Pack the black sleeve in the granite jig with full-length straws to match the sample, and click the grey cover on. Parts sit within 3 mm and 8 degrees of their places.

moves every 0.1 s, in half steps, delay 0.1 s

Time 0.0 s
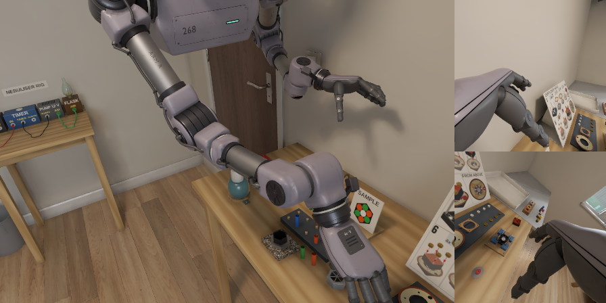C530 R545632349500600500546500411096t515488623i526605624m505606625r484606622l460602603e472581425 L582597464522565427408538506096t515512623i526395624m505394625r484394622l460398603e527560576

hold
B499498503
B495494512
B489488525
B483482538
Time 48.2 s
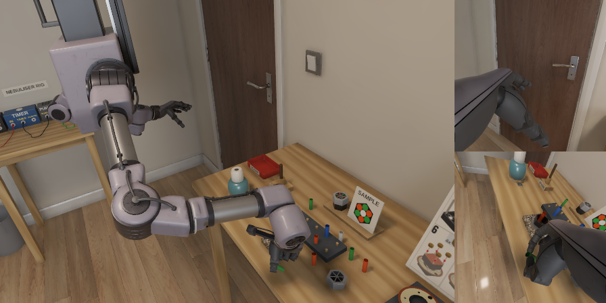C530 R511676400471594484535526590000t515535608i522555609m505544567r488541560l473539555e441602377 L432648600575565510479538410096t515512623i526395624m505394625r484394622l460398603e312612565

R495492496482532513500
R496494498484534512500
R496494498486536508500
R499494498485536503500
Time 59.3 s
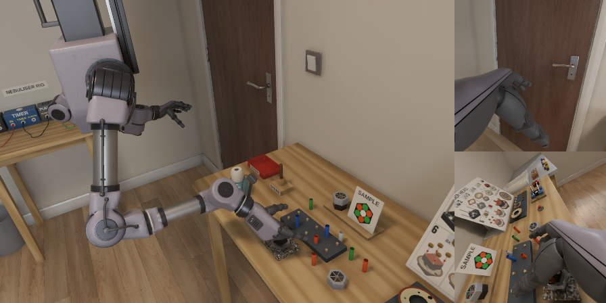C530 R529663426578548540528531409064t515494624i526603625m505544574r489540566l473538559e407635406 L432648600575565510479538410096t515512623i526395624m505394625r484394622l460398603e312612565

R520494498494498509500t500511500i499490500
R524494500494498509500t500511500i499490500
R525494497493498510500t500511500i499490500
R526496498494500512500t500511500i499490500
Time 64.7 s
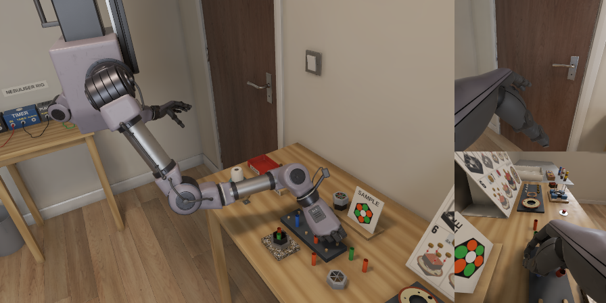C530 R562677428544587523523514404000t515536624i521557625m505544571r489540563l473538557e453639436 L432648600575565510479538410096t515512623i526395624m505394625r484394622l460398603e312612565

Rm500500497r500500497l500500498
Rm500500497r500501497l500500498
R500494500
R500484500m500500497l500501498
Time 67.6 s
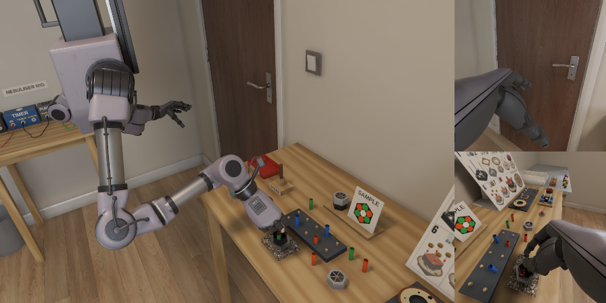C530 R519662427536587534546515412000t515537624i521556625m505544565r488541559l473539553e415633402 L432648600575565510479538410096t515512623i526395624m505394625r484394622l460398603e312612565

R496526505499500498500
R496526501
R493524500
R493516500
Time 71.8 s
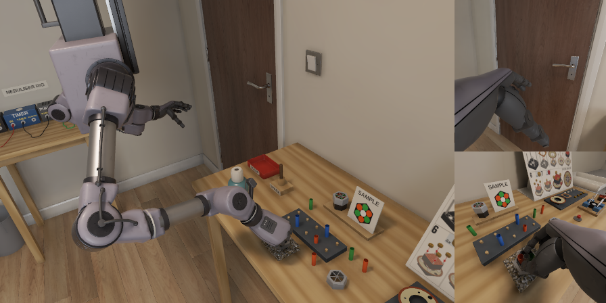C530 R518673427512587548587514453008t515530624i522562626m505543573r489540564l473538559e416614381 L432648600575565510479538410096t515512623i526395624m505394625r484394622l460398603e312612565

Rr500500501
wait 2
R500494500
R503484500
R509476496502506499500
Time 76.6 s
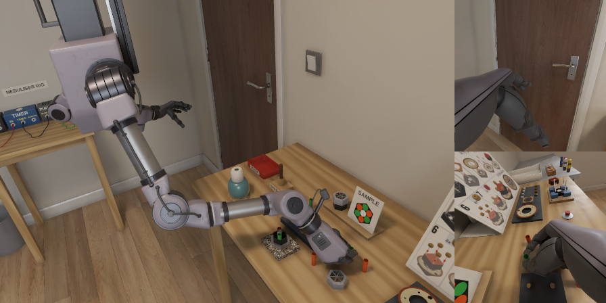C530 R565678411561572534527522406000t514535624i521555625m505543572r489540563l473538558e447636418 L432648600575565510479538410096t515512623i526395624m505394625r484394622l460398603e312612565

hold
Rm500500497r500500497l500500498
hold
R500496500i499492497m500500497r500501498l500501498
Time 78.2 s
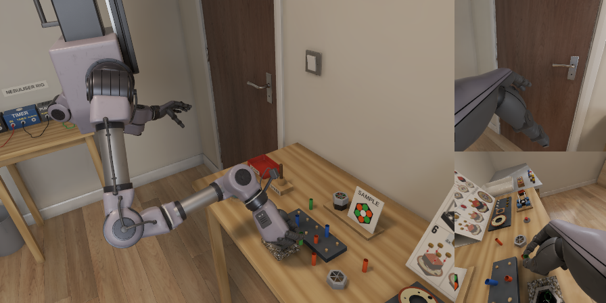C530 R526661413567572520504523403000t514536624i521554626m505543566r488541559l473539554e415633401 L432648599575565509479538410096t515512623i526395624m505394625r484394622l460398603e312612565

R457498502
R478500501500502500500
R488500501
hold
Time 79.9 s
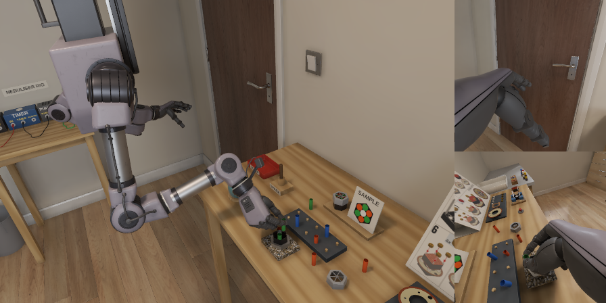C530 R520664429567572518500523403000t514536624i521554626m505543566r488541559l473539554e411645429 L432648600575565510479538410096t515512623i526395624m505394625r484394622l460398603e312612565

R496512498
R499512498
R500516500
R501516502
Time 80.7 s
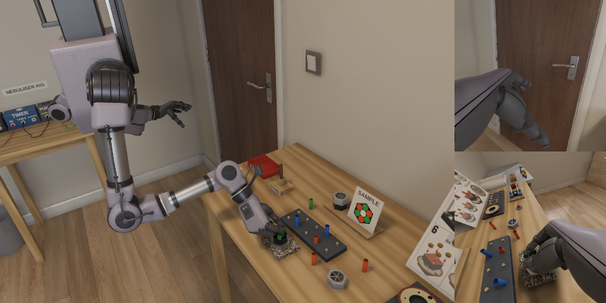C530 R520670429567572518500523403000t514536624i521554626m505543566r488541559l473539554e409645430 L432648600575565510479538410096t515512623i526395624m505394625r484394622l460398603e312612565

hold
R500502500
hold
Rt502504499i500495498m500501499r500501499l500501499
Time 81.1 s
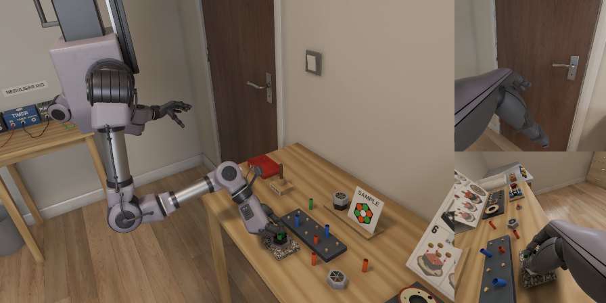C530 R520670429567572518500524403000t514536624i521554626m505543566r488541559l473539554e409645430 L432648600575565510479538410096t515512623i526395624m505394625r484394622l460398603e312612565

Rt501501500i500498500m500501500r500501500l500500499
Rt500499500i500501500m500499500r500499500l500499500
Rm500499501r500499501l500499501
Rt500499500
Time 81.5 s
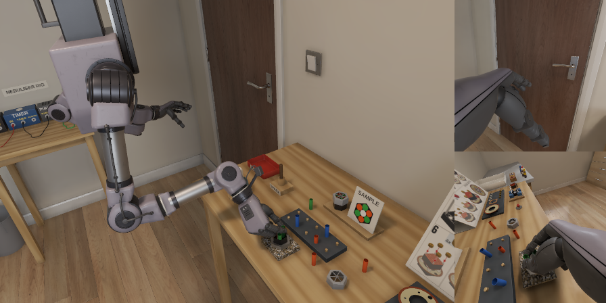C530 R520670429567572518500524403000t514534624i521556626m505543566r488541559l473538553e409645430 L432648600575565510479538410096t515512623i526395624m505394625r484394622l460398603e312612565

Ri500501500
Rt500497500i500503500
Rt500494499i501508499m500500502r500500502l500500502
Rt500495500m500500505r500499504l500500503
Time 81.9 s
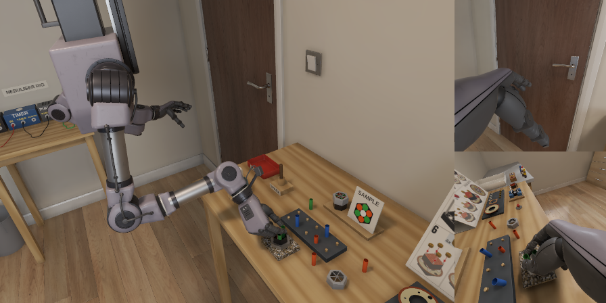C530 R520670429567572518500524403005t514531624i521559626m505543567r488541560l473538554e409645430 L432648600575565510479538410096t515512623i526395624m505394625r484394622l460398603e312612565

Rt500498500i500504500m500500506r500499505l500499504
Rm500500505r500500504l500499503
Rt501502500r500500503l500500502
hold
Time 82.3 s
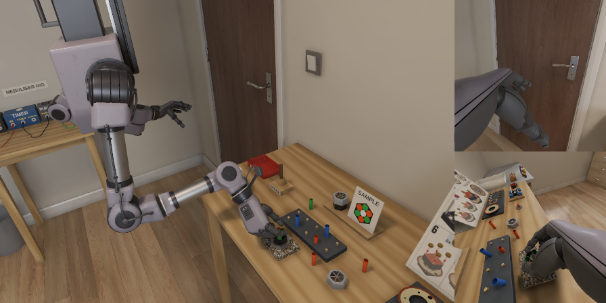C530 R520670429567572518500524403008t515530624i522563626m505543573r489540566l473538559e409645430 L432648600575565510479538410096t515512623i526395624m505394625r484394622l460398603e312612565

Rl500500501
Rm500500501
R500498500
R500492500
R501482502
R506466508500494500500
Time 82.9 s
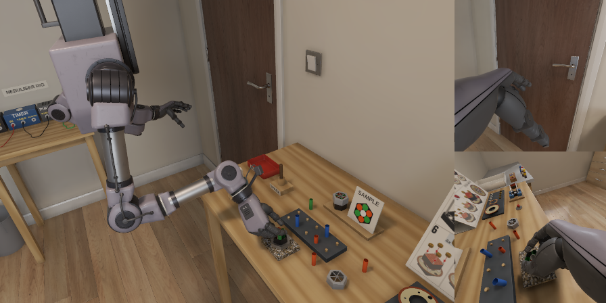C530 R520668429567572518500524403007t515530624i522563626m505543574r489540566l473537559e409645430 L432648600575565510479538410096t515512623i526395624m505394625r484394622l460398603e312612565

R515454517498486501500t500498500i500501499
R524448527497478502500t500497500i500503499
R531452536497470502500i500503500
R535464541497464502500
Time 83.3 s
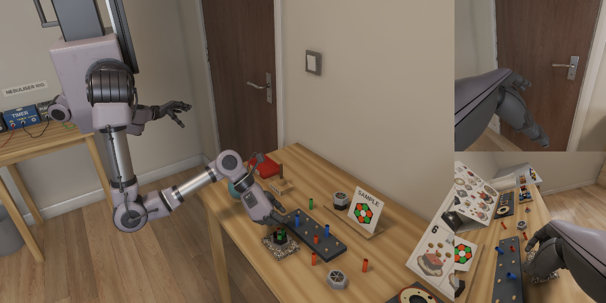C530 R524659435563573526515522404011t515528624i522565625m505543574r489540566l473537559e415645430 L432648600575565510479538410096t515512623i526395624m505394625r484394622l460398603e312612565

R536476543497462502500
R536488546497462502500
R536496546497464502500
R536506546497464502500
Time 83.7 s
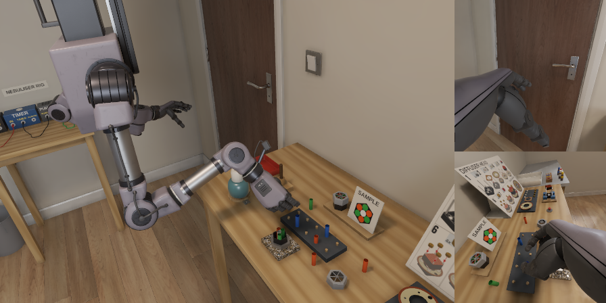C530 R532656445552575540540520411012t515527624i522566626m505543574r489540566l473537559e422646433 L432648600575565510479538410096t515512623i526395624m505394625r484394622l460398603e312612565

R537512545497462502500
R539524546497462502500
R537532545497462502500
R536544546497464502500
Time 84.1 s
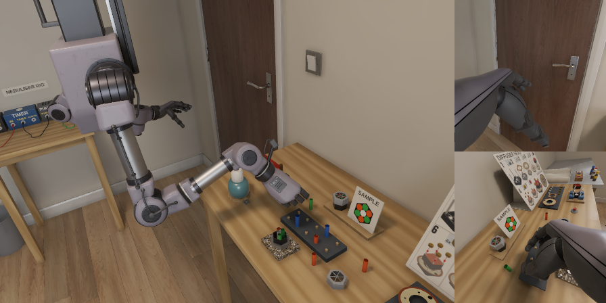C530 R539660455538578551563519425012t515527624i522566626m505543574r489540566l473537559e428646435 L432648600575565510479538410096t515512623i526395624m505394625r484394622l460398603e312612565

R532548541498468501500
R525544531498476501500
R517530520498484501500
R508520511
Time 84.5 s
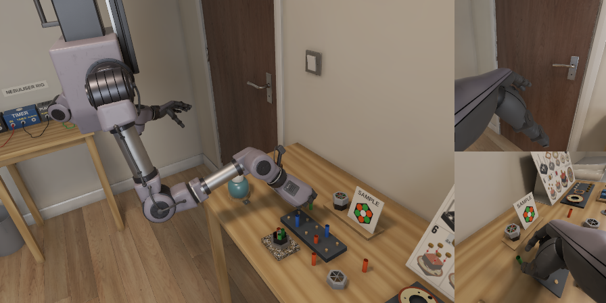C530 R544669462527579555576519437012t515527624i522566626m505543574r489540566l473537559e433645438 L432648600575565510479538410096t515512623i526395624m505394625r484394622l460398603e312612565

R504510505500498500500
R502504503
hold
hold
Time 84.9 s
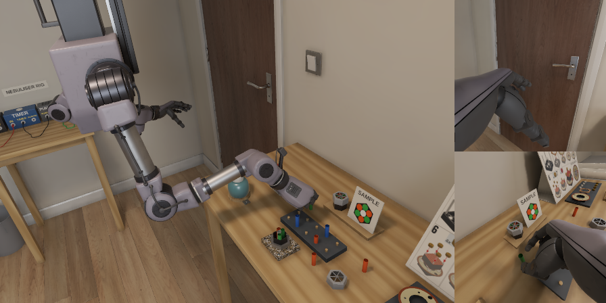C530 R545670463526579556576519438012t515527624i522566626m505543574r489540566l473537559e433645439 L432648600575565510479538410096t515512623i526395624m505394625r484394622l460398603e312612565

hold
R504506502
R509512506
R514520509
R517526513
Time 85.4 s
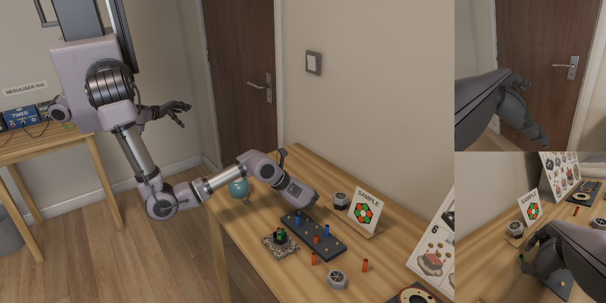C530 R546672464526579556576519438012t515527624i522566626m505543574r489540566l473537559e435645441 L432648600575565510479538410096t515512623i526395624m505394625r484394622l460398603e312612565

R517528513
R513522508
R507516503
R504508502
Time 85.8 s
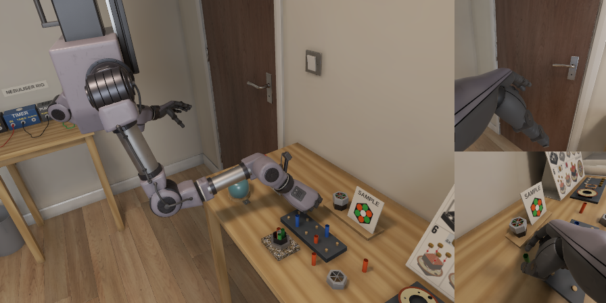C530 R549677466526579556576519438012t515527624i522566626m505543574r489540566l473537559e436645444 L432648600575565510479538410096t515512623i526395624m505394625r484394622l460398603e312612565

R501502502
hold
Rt500502500i500498500
Rt500505500i500495500
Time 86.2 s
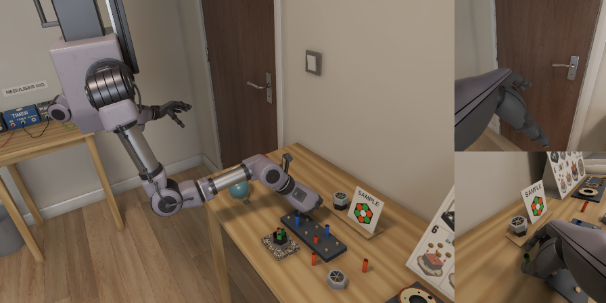C530 R549678466526579556576519438011t515528624i522566626m505543574r489540566l473537559e437645444 L432648600575565510479538410096t515512623i526395624m505394625r484394622l460398603e312612565

hold
Rt500504500i500495500
Rt500504500i500495500
Ri500495500
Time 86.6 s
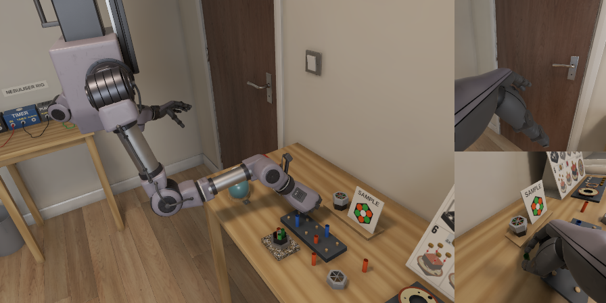C530 R549678466526579556576519438003t515533624i522559626m505543574r489540566l473537559e437645444 L432648600575565510479538410096t515512623i526395624m505394625r484394622l460398603e312612565

Rt500504500i500494500
Rt500501500i500498499
Rt501505498i500494497m500500498r500500499l500500499
Rt501506498m500500497r500500497l500500497
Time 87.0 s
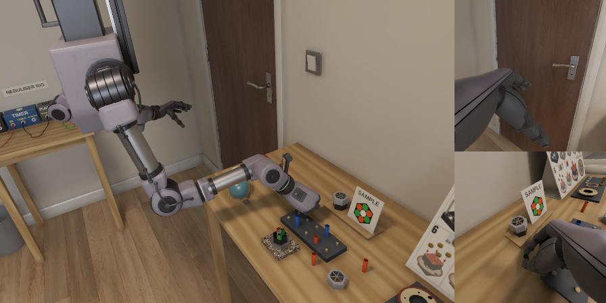C530 R549678466526579556576519438001t515534624i521557625m505543574r489540566l473537559e437645444 L432648600575565510479538410096t515512623i526395624m505394625r484394622l460398603e312612565

Rt501507498i500493498m500500497
Rm500500497r500500497l500500497
Rm500500497r500500497l500500498
Rm500500497l500501498
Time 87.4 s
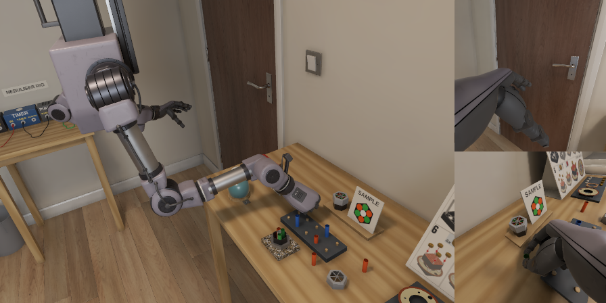C530 R549678466526579556576519438000t515536624i521556625m505543570r489540562l473537555e437645444 L432648600575565510479538410096t515512623i526395624m505394625r484394622l460398603e312612565

Rm500500497r500501497l500501498
hold
R499494498
R496484495m500501498r500501499l500501499
R488466487500504500500
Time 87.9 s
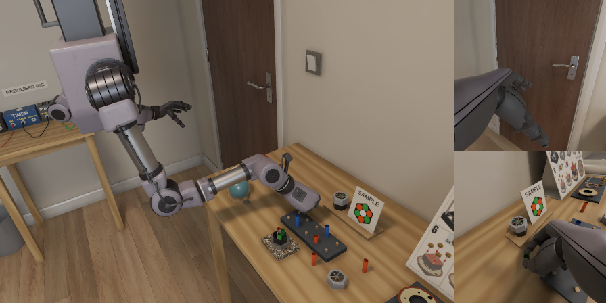C530 R549676466526579556576519438000t515536624i521555625m505543566r488541559l473539553e436645443 L432648600575565510479538410096t515512623i526395624m505394625r484394622l460398603e312612565

R476450473500506500500
R459440458501510502500
R448436446501514502500
R439440436500516500500
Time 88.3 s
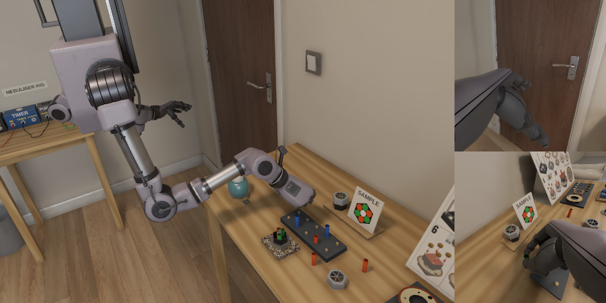C530 R542664458530579554571519432000t515536624i521555625m505544565r488542558l472539553e431645434 L432648600575565509479538410096t515512623i526395624m505394625r484394622l460398603e312611565

R432448431500518500500
R429462426501518502500
R425472421501520502500
R425486421500520500500
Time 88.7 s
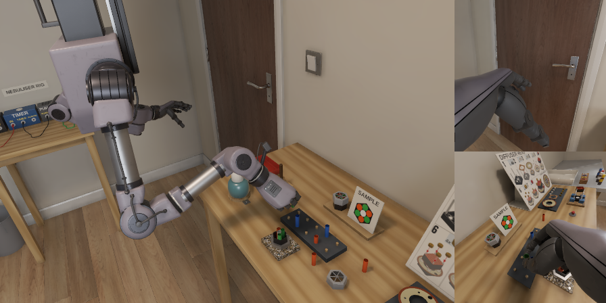C530 R527655442537579549561519423000t515536624i521555625m505544565r488542558l472539553e420639411 L432648600575565509479538410096t515512623i526395624m505394625r484394622l460398603e312611565

R424496422500520500500
R431512429500518500500
R440524438501516502500
R454526454501512502500
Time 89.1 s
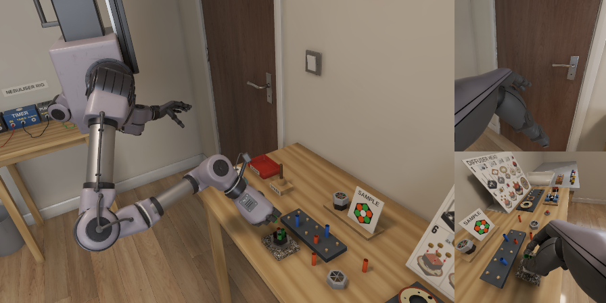C530 R513657427544579544550519416000t515536624i521555625m505544565r488542558l472539553e409616383 L432648600575565509479538410096t515512623i526395624m505394625r484394622l460398603e312611565

R470520470
R484512485500504500500
R494506492
R498504497
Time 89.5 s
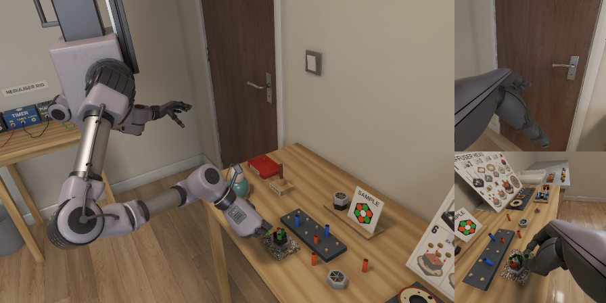C530 R508660422545579542547519414000t515536624i521555625m505544565r488542558l472539553e409607376 L432648600575565509479538410096t515512623i526395624m505394625r484394622l460398603e312611565

hold
hold
R506500505
R513502515
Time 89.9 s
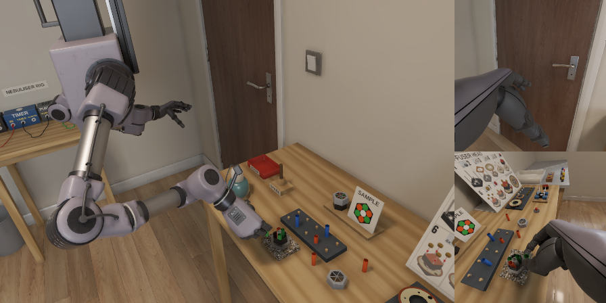C530 R509660422545579542547519414000t515536624i521555625m505544565r488542558l472539553e409608377 L432648599575565510479538410096t515512623i526395624m505394625r484394622l460398603e312612565

R522504526
R526506533501500502500
R523510525
R515514514
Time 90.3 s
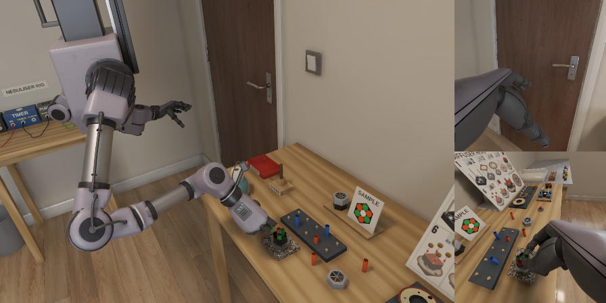C530 R513662428544579543547520414000t515536624i521555625m505544565r488542558l472539553e407625392 L432648600575565510479538410096t515512623i526395624m505394625r484394622l460398603e312612565

R508516504
R506516501
R507512500
R507510500
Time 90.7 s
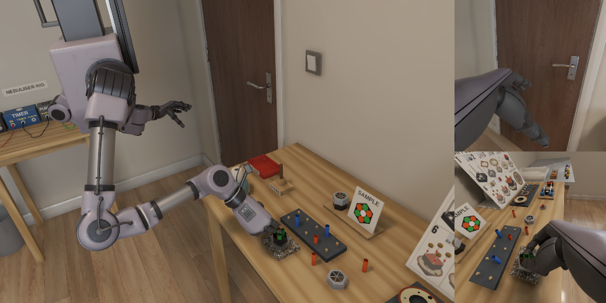C530 R515665429544579543547520414000t515536624i521555625m505544565r488542558l472539553e406629397 L432648600575565510479538410096t515512623i526395624m505394625r484394622l460398603e312612565

R504510499
R500514500
R498516501
R498514501
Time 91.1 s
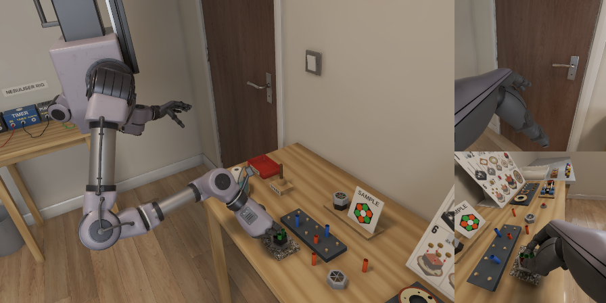C530 R515668429544579543547520414000t515536624i521555625m505544565r488542558l472539553e406631400 L432648600575565510479538410096t515512623i526395624m505394625r484394622l460398603e312612565

R500510503
R500506500
R500504500
hold
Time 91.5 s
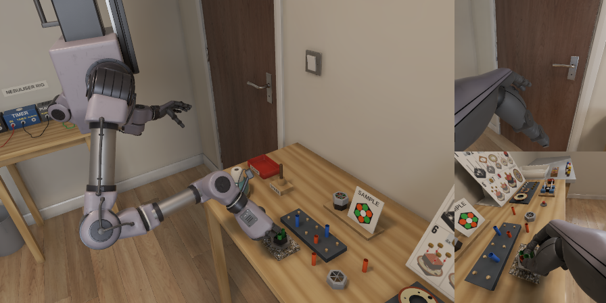C530 R515669429544579543547520414000t515536624i521555625m505544565r488542558l472539553e405632401 L432648600575565510479538410096t515512623i526395624m505394625r484394622l460398603e312612565

hold
hold
Rt501503499i500498499
Rt499500500i500499500
Rt500499500i500501500
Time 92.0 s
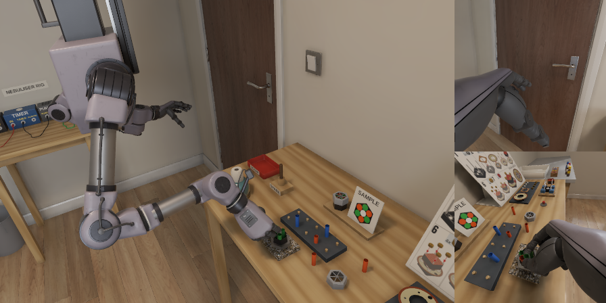C530 R515669429544579543547520414000t515535624i521556625m505544565r488542558l472539553e405632401 L432648600575565510479538410096t515512623i526395624m505394625r484394622l460398603e312612565

Rt500499500
Rt500499500i500501500
Rt500499500i500501500
Rt500496500i500504500
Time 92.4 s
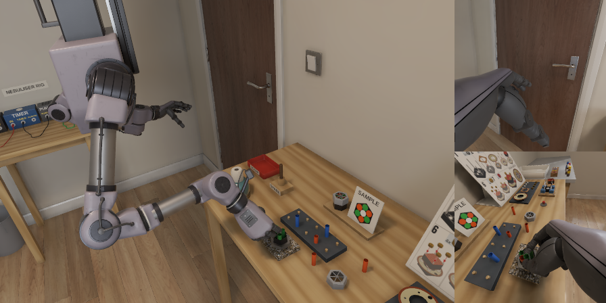C530 R515669429544579543547520414002t514534624i521557626m505544565r488542558l472539553e405632401 L432648600575565510479538410096t515512623i526395624m505394625r484394622l460398603e312612565

hold
Ri500504500m500500502r500499502l500499502
Rt501500500m500499505r500499505l500499504
Rt501500500m500500506r500499505l500499505
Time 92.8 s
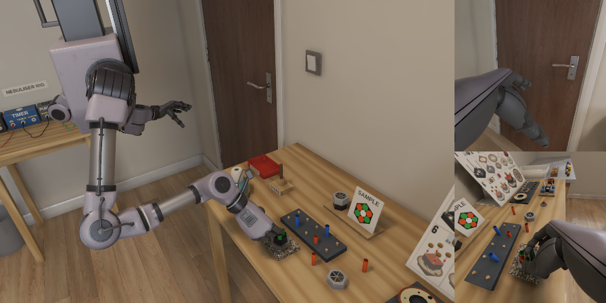C530 R515669429544579543547520414007t514530624i522562626m505544567r489541560l473538555e405632401 L432648600575565510479538410096t515512623i526395624m505394625r484394622l460398603e312612565

Rm500500506r500499505l500499504
Rm500500504
Rr500500502
Rm500500501l500500501
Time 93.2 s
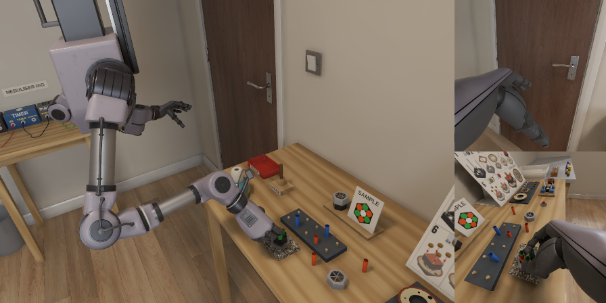C530 R515669429544579543547520414007t515531624i522562626m505543573r489540565l473537559e405632401 L432648600575565510479538410096t515512623i526395624m505394625r484394622l460398603e312612565

R500498500
R500492500
R502484496
R511476482500504497500
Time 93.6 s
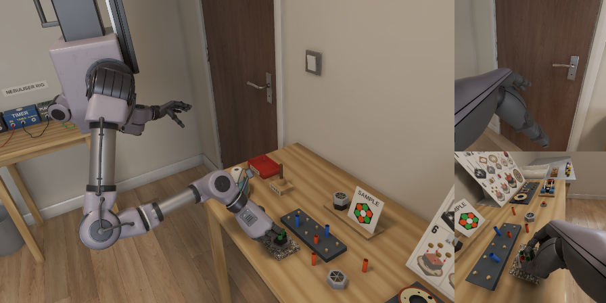C530 R515668429544579543547520414007t515530624i522562626m505544574r489540566l473538559e406631400 L432648600575565510479538410096t515512623i526395624m505394625r484394622l460398603e312612565

R523476466502510496500t500498500i500502500
R536492444505518494500t500497500i500503500
R548512426507522493500i500503500
R550530422506524491500
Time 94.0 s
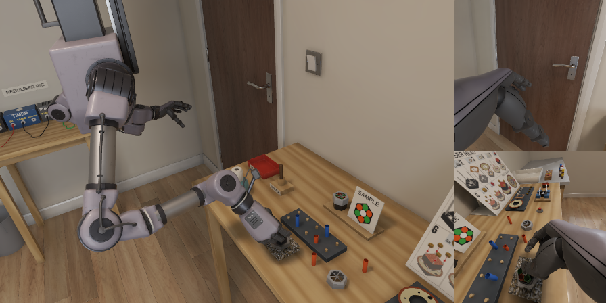C530 R523666418552576540538521410011t515528624i522565626m505544574r489540566l473538559e413623389 L432648600575565509479538410096t515512623i526395624m505394625r484394622l460398603e312611565

R545538430504522492500
R534538451504516495500
R522528466502510496500
R511516482500506497500
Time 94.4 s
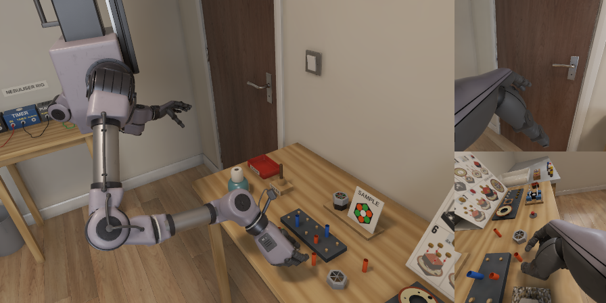C530 R531673406560572535528522407012t515528624i522566626m505544574r489540566l473538559e417624390 L432648600575565510479538410096t515512623i526395624m505394625r484394622l460398603e312611565

R504508492
hold
R502502499
hold
R500500500
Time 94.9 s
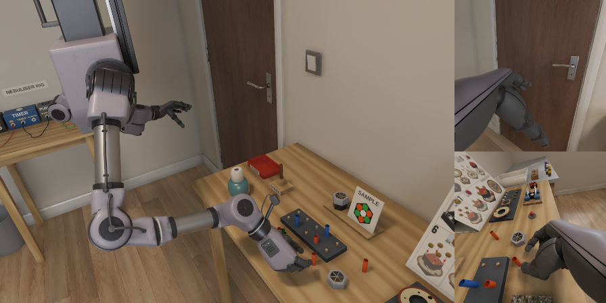C530 R532674405561572534527522406012t515528624i522566626m505544574r489540566l473538559e417625391 L432648600575565510479538410096t515512623i526395624m505394625r484394622l460398603e312612565

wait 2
R505502504
R514504509
R523508515
R527510517
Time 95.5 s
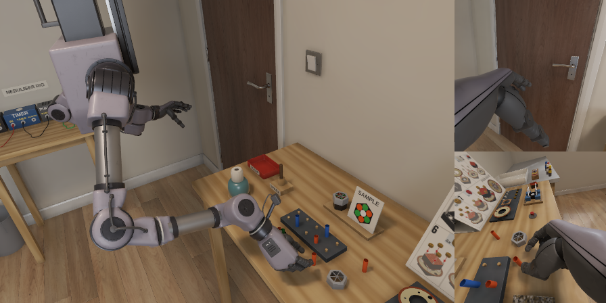C530 R533675406560572534527522406012t515528624i522566626m505544574r489540566l473538559e419628395 L432648600575565510479538410096t515512623i526395624m505394625r484394622l460398603e312612565

R523512515
R517514510
R511512505
R505506504
